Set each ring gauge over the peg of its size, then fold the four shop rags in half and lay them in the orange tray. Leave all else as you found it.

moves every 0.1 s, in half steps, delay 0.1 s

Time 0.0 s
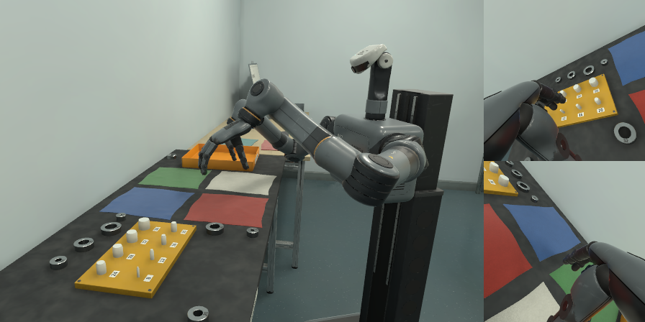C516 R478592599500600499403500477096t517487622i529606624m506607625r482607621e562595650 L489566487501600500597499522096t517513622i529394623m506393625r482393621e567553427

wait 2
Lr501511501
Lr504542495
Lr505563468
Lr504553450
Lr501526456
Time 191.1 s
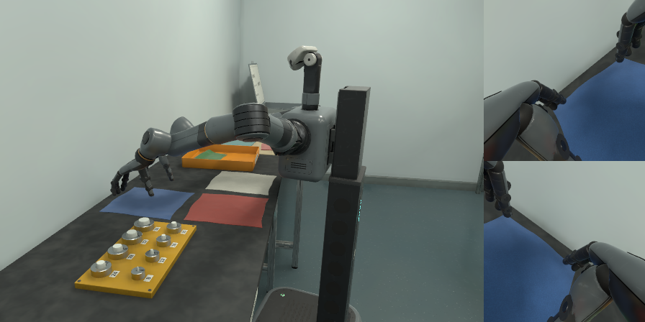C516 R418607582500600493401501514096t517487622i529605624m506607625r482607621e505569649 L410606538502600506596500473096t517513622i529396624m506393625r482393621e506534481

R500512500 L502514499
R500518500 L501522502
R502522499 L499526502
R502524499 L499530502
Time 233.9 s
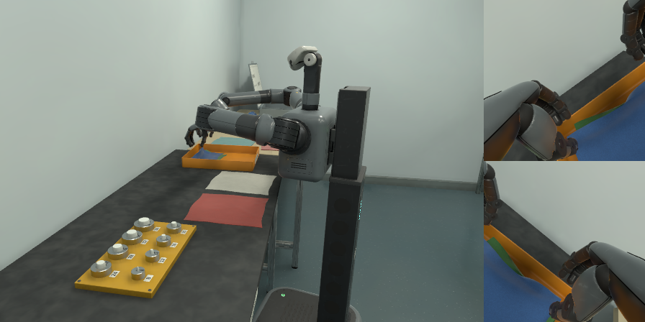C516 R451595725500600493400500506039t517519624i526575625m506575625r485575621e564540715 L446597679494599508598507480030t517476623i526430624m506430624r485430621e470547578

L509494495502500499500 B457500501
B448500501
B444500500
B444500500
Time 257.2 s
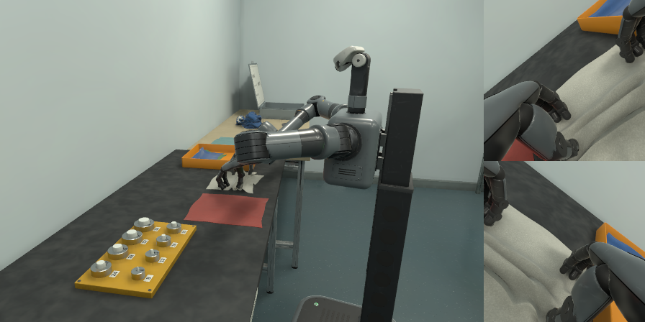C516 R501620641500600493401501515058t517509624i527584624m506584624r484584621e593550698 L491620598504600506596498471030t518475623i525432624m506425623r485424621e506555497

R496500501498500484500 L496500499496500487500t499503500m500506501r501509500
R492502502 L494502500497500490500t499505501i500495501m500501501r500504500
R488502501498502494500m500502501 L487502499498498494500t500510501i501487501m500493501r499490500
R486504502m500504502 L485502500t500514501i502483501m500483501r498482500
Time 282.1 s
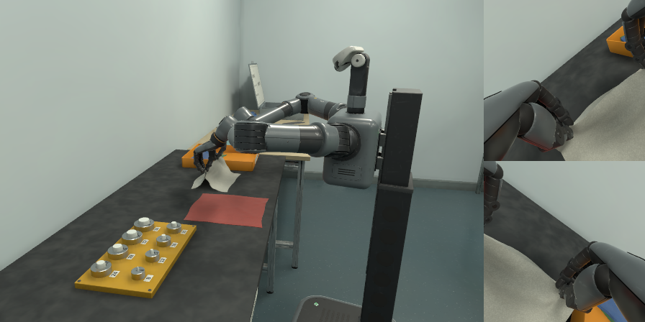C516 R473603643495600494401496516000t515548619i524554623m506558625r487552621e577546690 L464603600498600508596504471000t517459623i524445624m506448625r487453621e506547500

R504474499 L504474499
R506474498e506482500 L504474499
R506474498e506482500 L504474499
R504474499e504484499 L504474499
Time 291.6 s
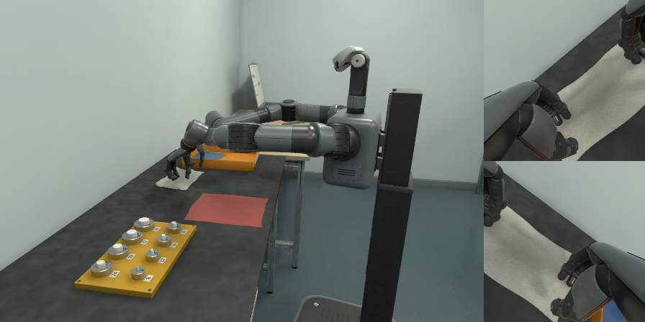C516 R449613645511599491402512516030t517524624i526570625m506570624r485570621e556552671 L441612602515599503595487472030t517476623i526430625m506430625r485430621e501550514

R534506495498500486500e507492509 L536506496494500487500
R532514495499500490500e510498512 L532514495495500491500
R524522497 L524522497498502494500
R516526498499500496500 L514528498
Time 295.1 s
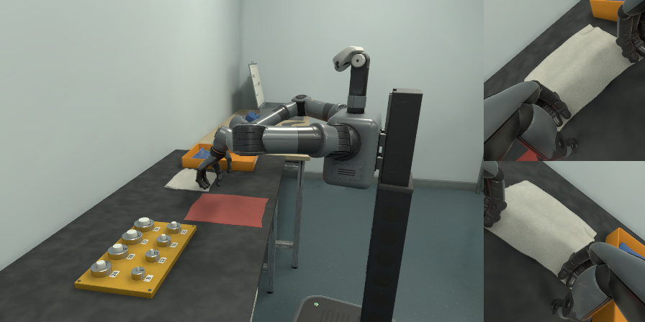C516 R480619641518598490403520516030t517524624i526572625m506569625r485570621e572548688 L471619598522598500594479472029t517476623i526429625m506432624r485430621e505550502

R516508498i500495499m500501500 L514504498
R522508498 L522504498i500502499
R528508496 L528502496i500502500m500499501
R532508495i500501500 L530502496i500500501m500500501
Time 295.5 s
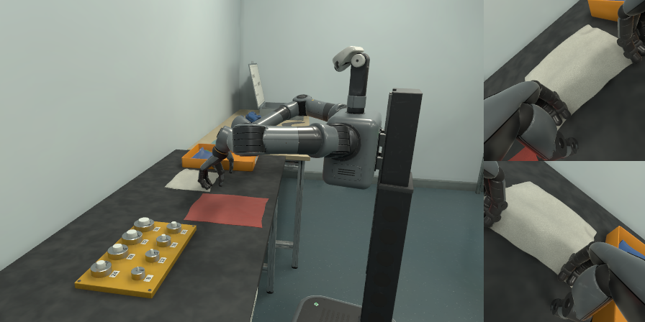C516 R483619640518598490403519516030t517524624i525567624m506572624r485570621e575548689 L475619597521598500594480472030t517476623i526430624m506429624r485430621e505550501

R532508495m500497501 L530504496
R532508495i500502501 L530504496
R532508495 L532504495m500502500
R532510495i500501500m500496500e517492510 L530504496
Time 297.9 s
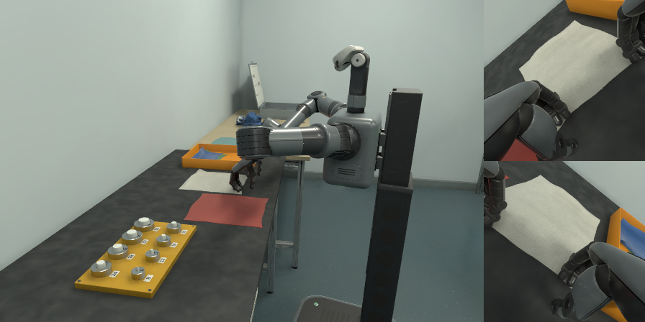C516 R514619635518598491403519516030t517524624i526570625m506570624r485570621e594545698 L505619592521598500594480472030t517476623i526430625m506430624r485430621e508550494

Lm500501500
R506506498 L502500501i500501499
R504498499 L501492502m500499500e501520496
R500488500t500499500i500501500m500498501 L497482503t500501500i500500499m500498500r500499500e500530492
R490476501500500500500 L488474501501498502500i500499500e503518495
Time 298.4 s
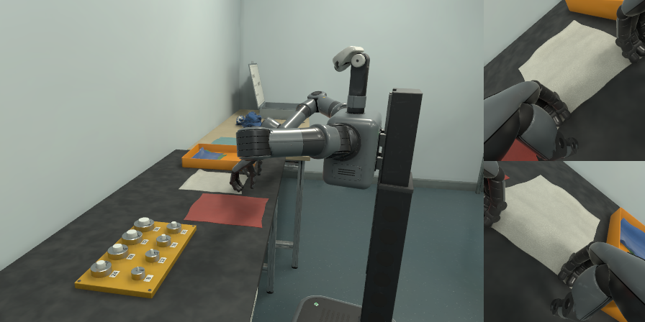C516 R514619635519598490403520516030t517524624i526570625m506570625r485570621e594545698 L506619592522598500594479472029t517476623i526431624m506431624r485430621e508552494

R478470502501500504500t500498500i500502500m500502500r500502500 L480472501501498504500t500502500i500498500m500498500r500498500e501496498
R470482504500498506500t500499500i500501500m500503499 L469480502502500506500m500498501r500499500
R460488505501498510500t500499500i500501500m500503499 L462490504503500510500t500502500i500498500r500498500
R460498505501500510500t500499500i500501500m500503500r500501500 L462500504503498510500m500498500
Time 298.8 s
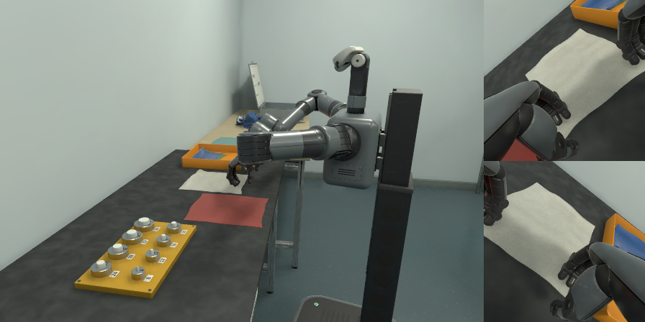C516 R510614635516598490403518515032t516522624i526571625m506570625r485572621e593543697 L501613592519598501594482472032t517478623i526429624m506429624r485428621e509553493

R458498505501500510500t500498500i500502500r500502500 L460498505503498510500t500502500i500498500m500498500r500498500
R460498505503498510500m500502500 L462498504503498510500
R460498505503498512500t500498500i500502500m500502500r500502500 L462498504503498510500t500502500i500498500m500498500r500498500
R459498503501498512500t500498500i500502500 L462498504503500512500
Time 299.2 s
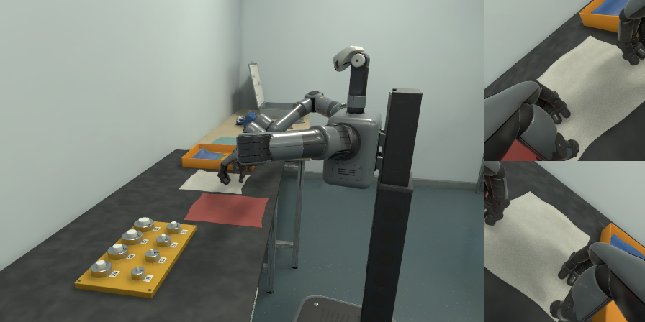C516 R501613637510599492402511515036t516521624i526573625m506573625r485573621e589545696 L492613594512599503596489473036t517480623i526427624m506427625r485426621e508554493

R460498505501500510500t500498500i500502500m500502500r500502500 L460498505503500512500t500502500i500498500m500498500r500498500
R460498505501500510500t500498500i500502500m500502500 L462500504503498510500t500502500
R460498505501498510500t500498500m500502500r500502500e483502492 L462500504503498510500t500503500i500498500m500498500r500498500
R460500505501498512500t500498500i500502500m500502500r500502500 L462500504503498510500e496500501
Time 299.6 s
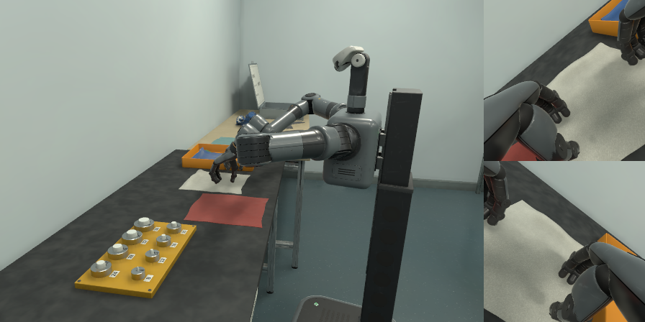C516 R492613637502600493401503514040t516519624i526575625m506575625r485575621e585547695 L484613595505600505596497473040t517481623i526425624m506425624r485424621e508555494

R460500505501500510500 L462500504505498509500e499500502
R464506506502500506500 L464504506504500507500e497506503
R466510505501500504500 L466510505e495508505
R474510505 L474510505e498502507
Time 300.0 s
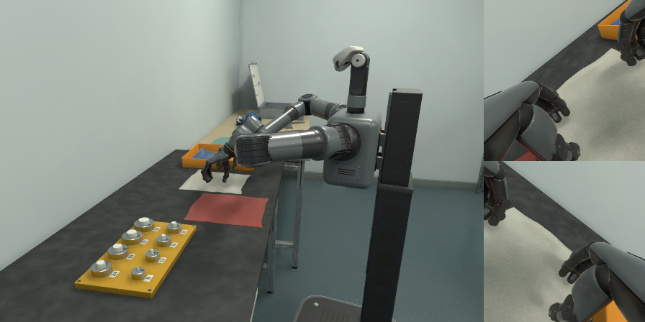C516 R483613639496600494401497513043t516517624i526577625m506577625r485577621e581548693 L475613596498600507597504474044t517484623i526424624m506423625r485423621e508556495

R485508504 L484508502e495504505
R492504502 L492504502
hold
hold
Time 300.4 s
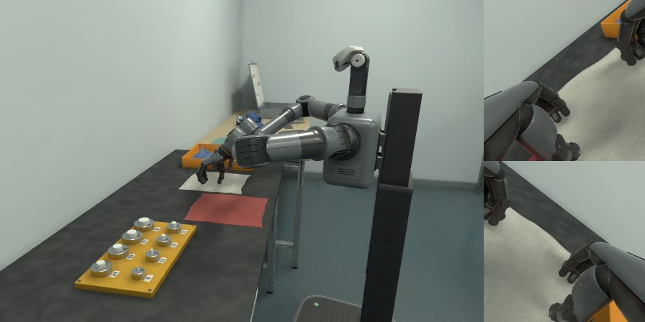C516 R479615639495600494401496513043t516517624i526577625m506577625r485577621e579549692 L471615597498600508596504474044t517484623i526424624m506423625r485423621e507557496

hold
R502502499 L500502500
R502506499 L499506498
R500510500 L499510498
R498512499 L500512500
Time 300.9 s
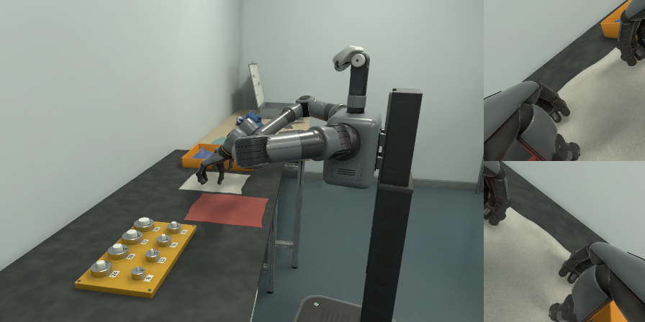C516 R479616639495600494401496513043t516517624i526577625m506577625r485577621e579550692 L471615597498600508596504474044t517484623i526424624m506423625r485423621e507557496

R499514498 L500514500
R500514500 L500514500
R500514500 L500514500
R500512500 L499512498
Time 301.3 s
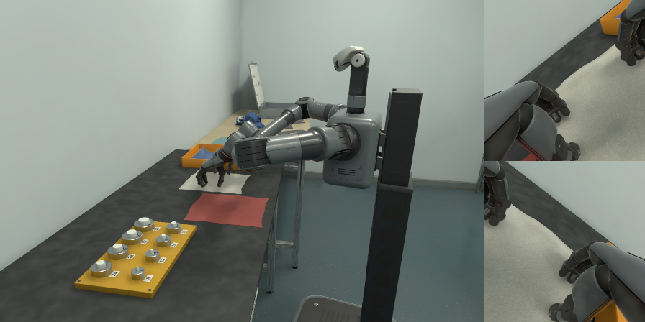C516 R478619639495600494401496513043t516517624i526577625m506577625r485577621e578552692 L471619597498600508596504474044t517484623i526424624m506423625r485423621e507559496

R500508500 L499510498
R500508500t501500500 L499506498
L500504500
hold
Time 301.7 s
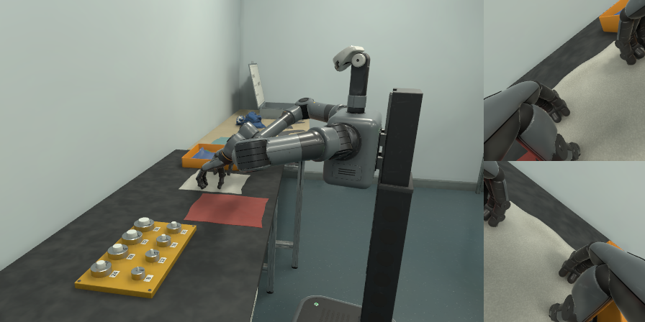C516 R478620639495600494401496513044t516517624i526577625m506577625r485577621e578552691 L471620596498600508596504474043t517483623i526424624m506423625r485423621e507560496

hold
R498508501t501502500i500499500m500499500r500495500 L498504501t500498500r500504500
R496508501t501509499i500495499m500497499r501494500 L496504501t500493500i500503500m500502500r501506500
R494508502t502518497i499490499m500494499 L494504502t500496500m500504500r500503500
Rt503528494i499486498m500492498 L492504500t501492499i500503500m500502499r500503500
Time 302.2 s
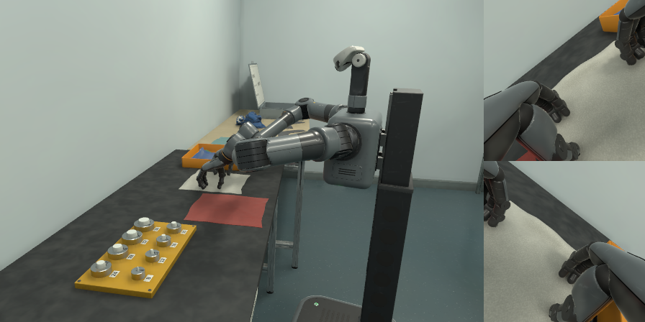C516 R478620639495600494401496513041t516517623i526574624m506575624r485573621e578552691 L471620596498600508596504474041t517482623i526425624m506424624r485427621e507560496

R492508502t503527493i499488497m500493498r500498500 L490504501t500498500i500501500m500502500r500501500
R492504502t502519494i499490497m500492498r500495500 L490504501t501500500i500503500m500505500r500503500
R494502502t500506499i500495499m500494500r501494500 Lt500501500i500503500m500504500
R494502502t499500501m500495500r501494500 L494504500t500499500i500503500m500505500r500504500
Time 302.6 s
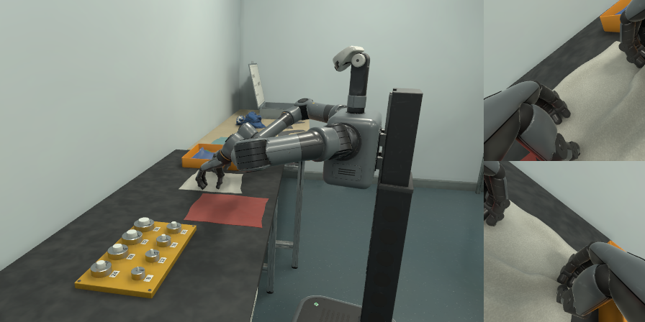C516 R477621639495600494401496513002t519545617i525561621m506566622r485569621e577553691 L469620597498600508596504474038t517483624i526428624m506429624r485430621e507560496

R494502502t499499502i500498501m500497501r501494500 L494504500i500503500m500503500
R494502502t499498502r501494500 L492504500t500498500i500503500m500504500r500504500
R494502502t500497502m500498501 Li500503500m500503500
R494502502i500498500r500495499 L492504500i500503501m500504501r500504500
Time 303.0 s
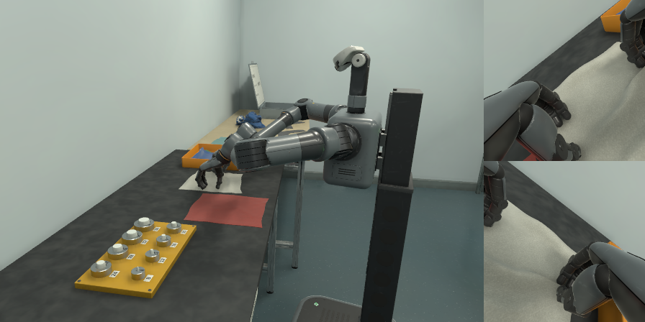C516 R476620640495600494401495513002t518543620i525560623m506562623r486562621e576553691 L468620597498600508596504474036t517485624i525432624m506434624r486434621e507560497

R494502502t500498501m500499500 L492504500i500503501
R494504502t499500500i500497500m500499500 L492504502i500504500m500504500r500504500
R494504502t500506499i500495499m500497500r500498500 L494504502t500494499i500502499m500502499r500504500
R494504502t500509497i499493498m500497499 L494504500t501483498i499507498m500504498r500505500
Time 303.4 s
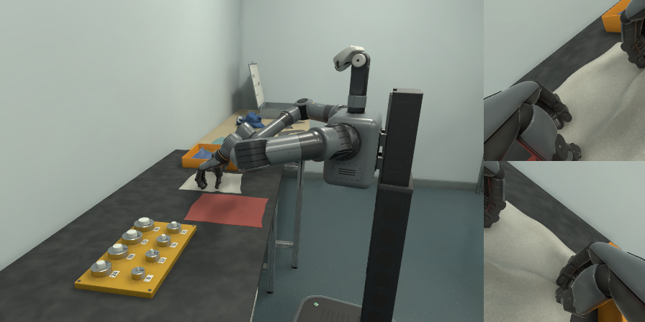C516 R475620640495600494401495513002t518541620i525559623m506560623r486559621e576553690 L468620597498600508596504474033t517486624i525436625m506437625r486438621e507560497

R493504504t501515495i499491497m500495499r500498500 L492504500t502474495i499511497m500506498
Rt502513495i499492497m500495499r500498500 L492504500t502471493i499513496m500507497
R494502502t502512495i499491497 L494502502t502479494i499511496m500507498r500503500
Rt502511495i499490497m500497500r500498501 L496502501t501488496i499508497m500507498r500505500
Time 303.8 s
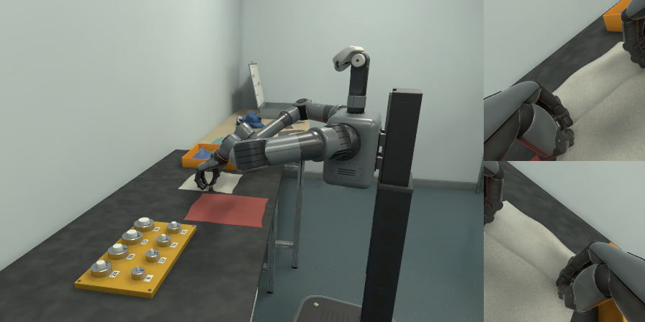C516 R474621640495600494401496513000t517547619i524556623m506555622r487556620e575553690 L466621597498600508597504474000t518461619i524446622m506444622r486442621e507560497

R497500503t502512494i499489496m500497499 L496500501t501490497i499508498m500505500
R495502504m500497499r500498500 L496502501t501489496i499510497m500505499r500505500
Rt503513494i499489496m500496499 L496502501t501488496i499511497m500505499r500504500
R498502501 Lt501486495i499512496m500506499r500504500
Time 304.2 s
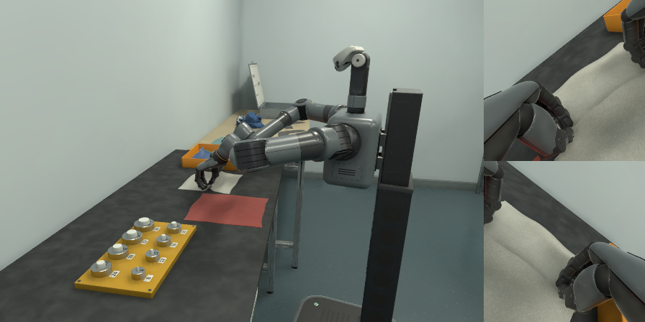C516 R473621640495600494401496513000t517547619i524555623m506554622r487553621e575553690 L466620597498600508596504474000t518461620i524447623m506448622r487447621e507560497

Li499512496r500504500
Rt503514494i499489496r500499500 Lt501484494i499513495m500507498
Lt501483494i499513495r500502500
R498498501 L500500500i499513495m500507497
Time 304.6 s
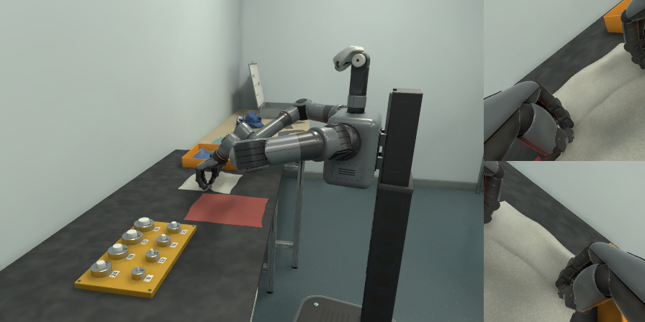C516 R473620640495600494401495513000t517547620i524555624m506553622r487552621e575553690 L465620597498600508596504474000t518462621i524448624m506450624r487452621e506560498

R498494501i499488495m500496498 L500496500t501482493i499514495m500507497
R498490501r500499500 L498492499t501481492i499515494m500508496
R499484498t503514493m500496498 L499486498m500508497
R501482498 L500484500t502480492i499515494
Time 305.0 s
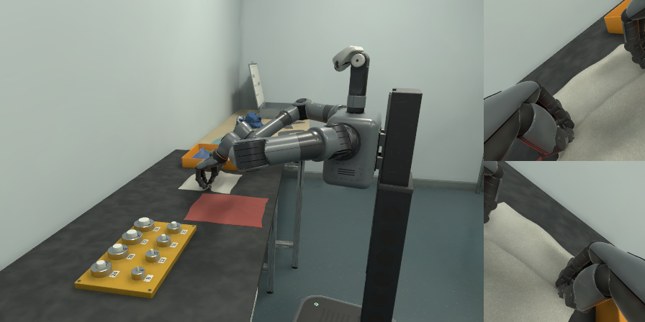C516 R473619641495600494401496513000t517547620i524555624m506553623r487551621e575553690 L465619597498600508596504474000t518462622i524449624m506451624r487452621e506560497

R502482499 L501482502m500508497
R501484502 L500482500t502479492i499515494m500508496
R500484500 L500482500m500509496
R499484498 L500484500t502478491i499515493e498486501
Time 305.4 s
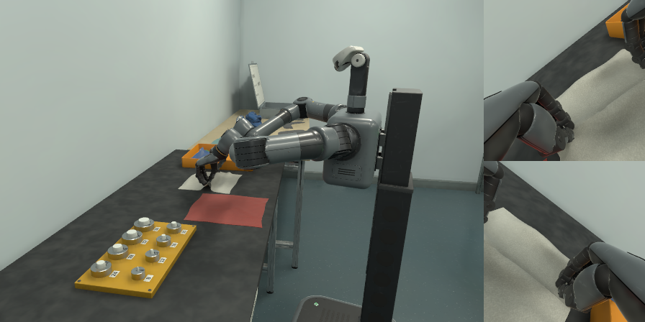C516 R473615641495600494401496513000t517547620i524555624m506553623r487551621e575551690 L465615597498600508596504474000t518462622i524450625m506452625r487452621e507558497

R500484500 L500484500i499516493
R500484500t500495504i500497501m500499502r500496500 L500486500
R500486500r500501500 L500486500
R500490500i500496500m500498501r500501500 L500488500t502479491
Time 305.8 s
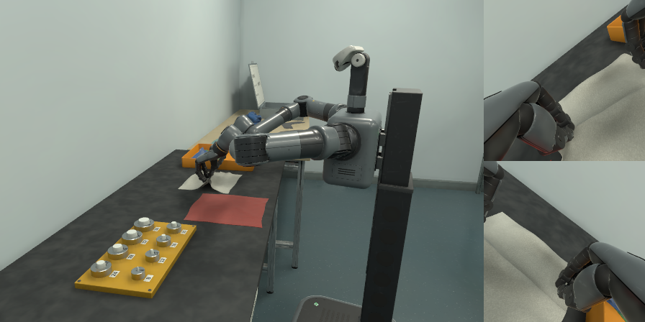C516 R473612640495600494401495513000t517545622i524555625m506553624r487549621e576549690 L465612597498600508596504474000t517460622i524452624m506452625r487452621e507556497

R500494500t501506498i499493498m500497499 L500492500i499515493
R500496500t501503499i500496499m500498500
Rm500499500
hold
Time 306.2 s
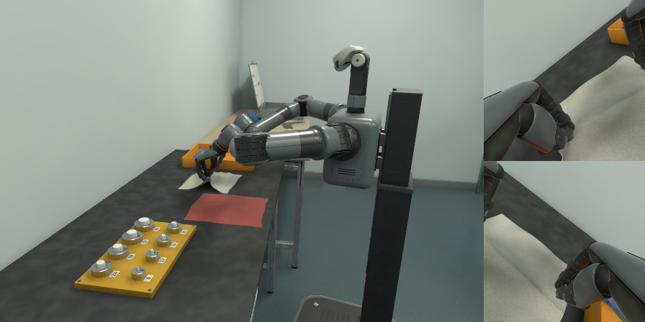C516 R473611640495600494401496513000t517543623i524554625m506552625r487551621e576549690 L465610597498600508596504474000t517460622i524452624m506452625r487452621e507555497

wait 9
Rt500502499i500497499
hold
hold
Rt500503499m500499499
hold
Ri500497499
Rt501504499
hold
Rt501502499i500498499m500500499r500501500 L500496500
Rt500499500i500500499m500501500r500502500 L501494498
R502498499t500491500i501507500m500507500r499508500 L501490498
Rt500496501i500502500m500503501r500503500 L501488498
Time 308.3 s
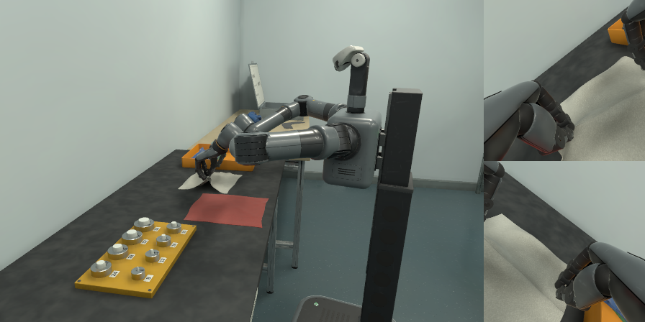C516 R473611640495600494401496513000t516542623i524554625m506552624r487552621e576549690 L465610597498600508596504474000t517460622i524452624m506452625r487452621e507555497

R502498499t500492500i501506500m500507500r499507500 L501488498
R502498499t500498500i500501499m500502500r500502500 L503488497
R502498499t500493500i501507500m500507500r499508500 L503488497
R502498499t500498500i500502500m500502500r500502500 L501488498
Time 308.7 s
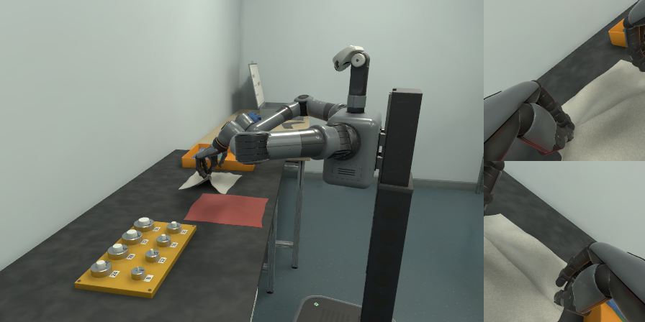C516 R473610640495600494401496513007t516535623i525559625m506559624r486559621e576549690 L466607597498600508596504474000t517460622i524452624m506452625r487452621e507554496

R502498499t500493500i501506500m500506500r499506500 L501488498
R502498499t500498500i500501500m500501500r500501500 L501488498
R502496499t500493500i501507500m500507500r499506500 L501488498
Rt500498500i500502500m500502500r500502500 L503488497
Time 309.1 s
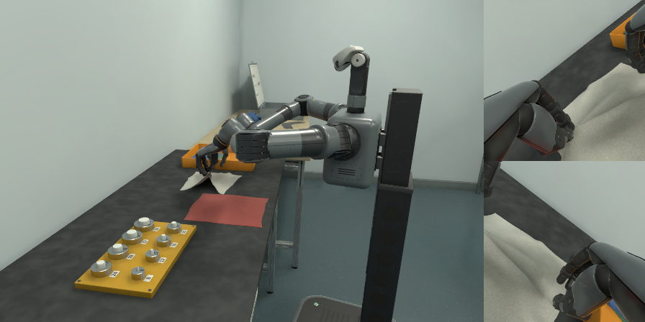C516 R474610640495600494401496513017t516530624i525564624m506564624r486564621e576548690 L466605596498600508596504474000t517460622i524452624m506452625r487452621e507553495

R502498499t501493500i501507500m500507500r499507500 L503488497
Rt501499500i500501500m500501500r500502500 L501488498
R502498499t500493500i501506500m500507500r499506500 L501488498
Rt500499500i500501500m500501500r500501500 L501488498
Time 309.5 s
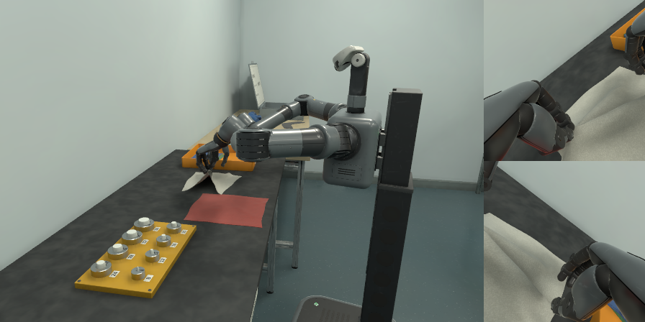C516 R474610640495600494401496513028t517525624i526569625m506569624r485569621e576548690 L466602596498600508596504474000t517460622i524452624m506452625r487452621e508551495

R502498499t500493500i501507500m500507500r499506500 L501488498
Rt500499500i500501500m500501500r500501500 L501488498
R502498499t500493500i501506500m500506500r499506500 L501492498
Rt500493500i501506500m500506500r499506500 L502494499
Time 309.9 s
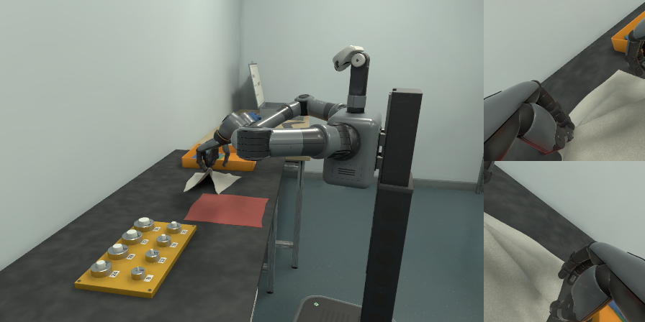C516 R474609640495600494401496513037t517520624i526574625m506574625r485574621e577548690 L467600595498600508596504474000t517460622i524452624m506452625r487452621e508550494

hold
hold
Rt500499500
hold
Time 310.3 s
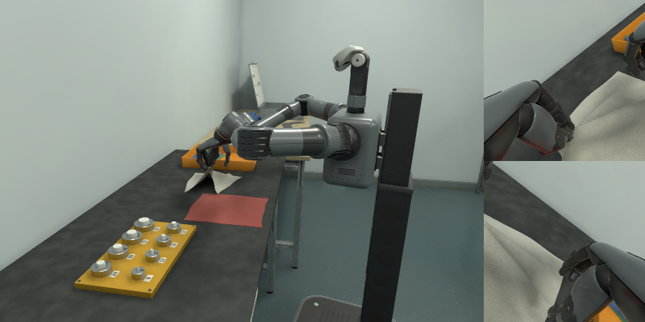C516 R474609640495600494401496513050t517513624i527580625m506580625r484580621e577548690 L467599595498600508596504474000t517460622i524452624m506452625r487452621e508550494

hold
R501500496
R499502490499498498500t500501500r500499500
R499504482499496498500i500499500m500499500
R497506476497496497500t500502500i500498500m500498500
R499506473497496497500t500504500m500499500r500499500
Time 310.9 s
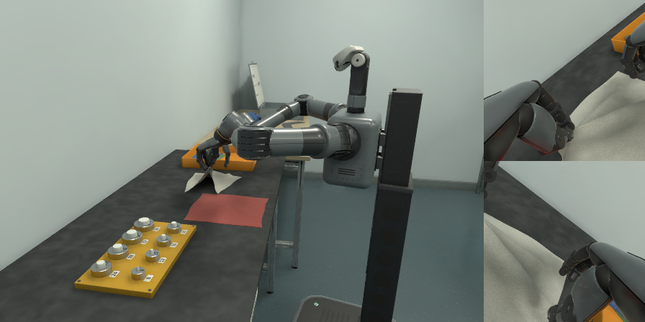C516 R474610637496600493401497511049t517514624i526579625m506580625r485579621e575548689 L467599595498600508596504474000t517460622i524452624m506452625r487452621e508550494

R499506473499496498500t500502500m500498500r500499500
R499508475499496498500t500504500i500498500r500498500
R500512477497496497500t500500499i500499500r500499500
R500518485t500499500
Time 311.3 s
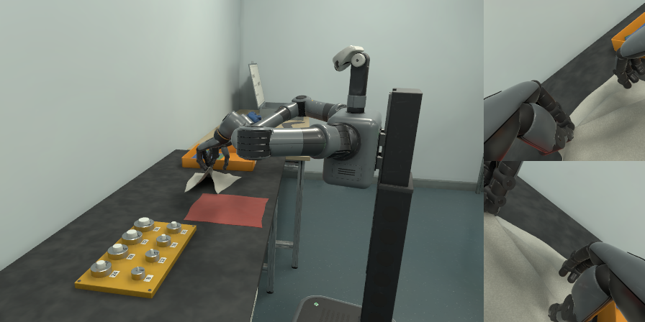C516 R474611632498600492400499509044t517517624i526578625m506578625r485578621e573549688 L467599595498600508596504474000t517460622i524452624m506452625r487452621e508550494

R500522492t500499500
R499524498500498500500
R500524500
R500518500500500500500
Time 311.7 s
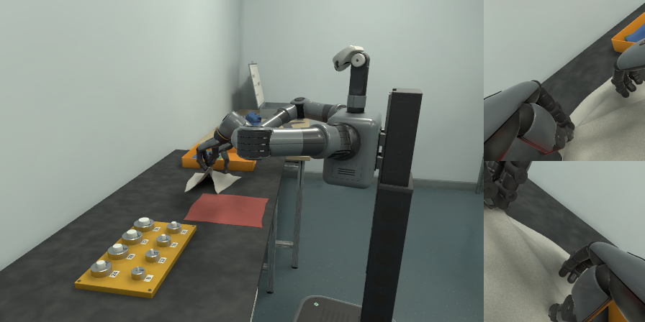C516 R474616630499600491400500507044t517517623i526577625m506577625r485577621e571552687 L467599595498600508596504474000t517460622i524452624m506452625r487452621e508550494

R500512500
hold
hold
hold
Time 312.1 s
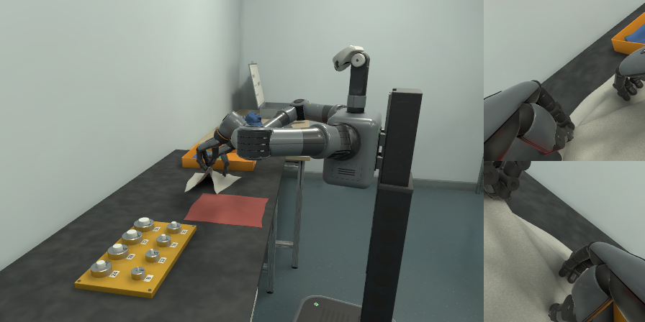C516 R474619630499600491400500507044t517517623i526577625m506577625r485577621e571553687 L467599595498600508596504474000t517460622i524452624m506452625r487452621e508550494

Rt500501500i500499500r500495500
Rt500507500i500496500m500498500r501494500
Rt500502500i500499500m500499500r500497500
Rt500508499i500496499m500497499r500497500
Rt500501500i500498500m500497500r500501500
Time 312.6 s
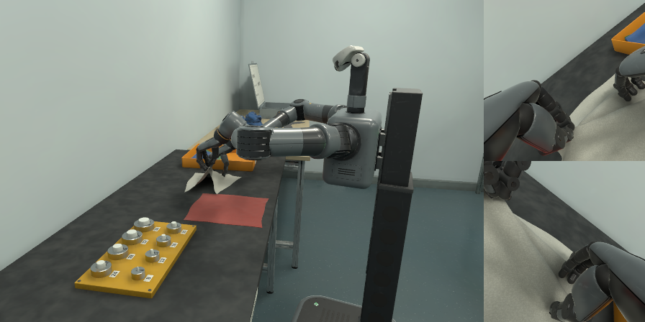C516 R474619630499600491400500507038t517521624i526574625m506576625r485573621e571553687 L467599595498600508596504474000t517460622i524452624m506452625r487452621e508550494

R500502500t500504500i500497500m500499500r500497500
Rt500498501i500500501m500499501r500501500
Rt500498500m500499500
Rt500499500i500498500m500498500r500499500
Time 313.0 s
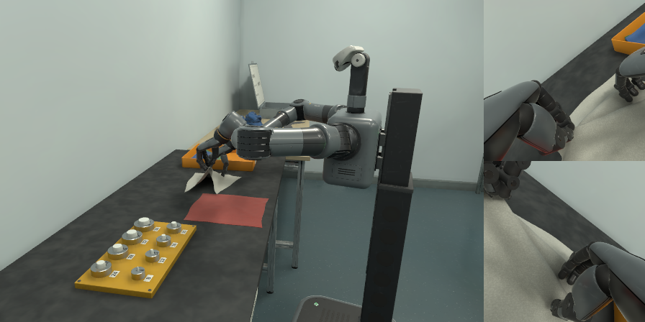C516 R474619630499600491400500507033t517523623i526572625m506574625r485571621e571554687 L467599595498600508596504474000t517460622i524452624m506452625r487452621e508550494

Rt500503500m500499500r500495500
Rt501510499i500495499m500498500
Rt501514497i499493498m500497499
Rt501514497i499492499m500496499r500497500
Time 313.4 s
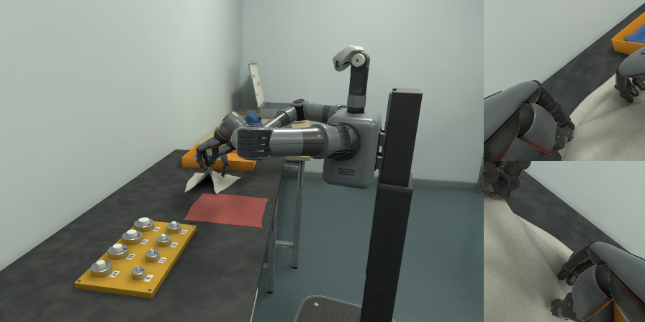C516 R474619630499600491400500507030t517525624i526570625m506572625r485568621e571554687 L467599595498600508596504474000t517460622i524452624m506452625r487452621e508550494

Rt501511497i499493499m500495499r500497500
Rr500497500
Rt499490503i500503501m500498501r500501500
Rt499492503i500502501m500501501r500497500
